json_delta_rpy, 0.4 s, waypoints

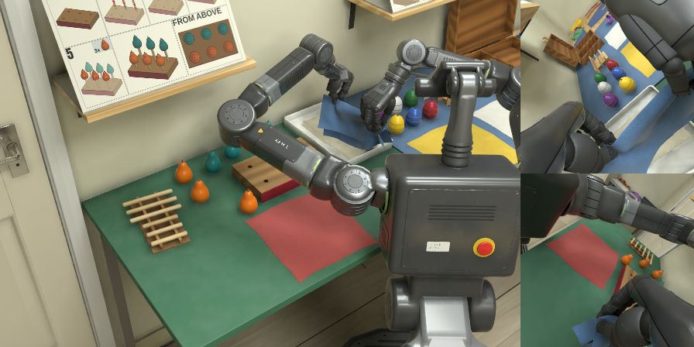R 392 123 162, 0 0 -100, -59 80 0, 0, tips 16 40 124, 21 52 126, 5 51 126, -13 47 122, -30 51 110. L 532 226 168, 11 9 -99, -59 80 0, 0, tips 15 -41 124, 23 -51 126, 7 -49 125, -12 -47 121, -28 -49 110. Base. Camera -971 414 1083, 78 2 -62, 2 -100 0

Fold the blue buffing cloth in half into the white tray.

{"right": {"position": {"x": 36.5, "y": 24.8, "z": -1.5}, "rotation": {"roll": 0.0, "pitch": -0.3, "yaw": -0.2}, "thumb": {"thumb_x": 4.8, "thumb_y": 37.6, "thumb_z": -21.6}, "index": {"index_x": -2.5, "index_y": -24.1, "index_z": -11.6}, "middle": {"middle_x": 0.1, "middle_y": -10.3, "middle_z": -5.9}, "ring": {"ring_x": 0.1, "ring_y": 0.5, "ring_z": -0.2}, "little": {"little_x": 1.8, "little_y": -1.5, "little_z": -0.6}}, "left": {"position": {"x": 39.1, "y": 26.2, "z": -1.4}, "rotation": {"roll": 0.1, "pitch": -0.3, "yaw": 0.0}, "thumb": {"thumb_x": 5.0, "thumb_y": -38.4, "thumb_z": -22.0}, "index": {"index_x": -4.0, "index_y": 24.4, "index_z": -12.2}, "middle": {"middle_x": -1.8, "middle_y": 11.8, "middle_z": -6.2}, "ring": {"ring_x": 0.0, "ring_y": -0.5, "ring_z": 0.0}, "little": {"little_x": 0.1, "little_y": 0.0, "little_z": 0.0}}, "base": {"forward": 0.1, "left": -0.1, "turn_left": 0.0}}
